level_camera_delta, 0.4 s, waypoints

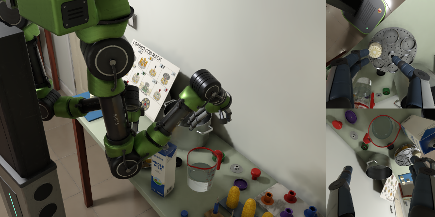R 192 735 981, -9 94 34, -96 1 -28, 126, tips 0 -75 145, 12 74 147, -12 74 147. L -90 889 1087, 0 100 0, 13 0 99, 50, tips 0 34 145, 12 -34 147, -12 -33 147. Base. Camera 1902, 2 57 82, 100 -3 0

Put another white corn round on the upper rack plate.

R500500501t500499500i500500500m500500500 L451522668500490500501t500500500i500499500m500500500 B500500500
